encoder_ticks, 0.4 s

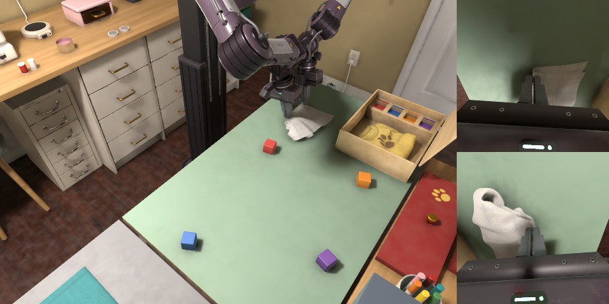R joints 61 23 -114 108 -50 -46 77, 295 -18 28, 21 12 -97, -98 7 -20, 2. L joints 65 38 -120 114 -36 -42 54, 302 87 27, 19 -16 -97, 98 -6 20, 3. Torso joints 853. Base. Camera 688 -844 759, -44 54 -72, 79 62 -1
2741,2306,747,3273,1474,1519,2925,2,2787,2480,678,3347,1634,1570,2666,3,853,0,0,2048

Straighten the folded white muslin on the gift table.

2736,2302,741,3271,1483,1506,2924,1,2783,2480,675,3345,1640,1566,2661,3,853,0,0,2048
